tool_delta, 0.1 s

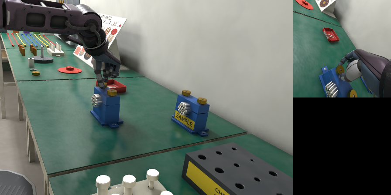R -106 215 719, 0 100 0, 49 0 87, 7, tips 2 26 104, 19 53 105, 5 37 59, -8 34 53, -18 34 47. Base. Camera 312, 4 32 95, 99 -11 0

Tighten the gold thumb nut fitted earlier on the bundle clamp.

R499500500500500500493t515518494i497484493m500500499r500500500l500500499 B500500500
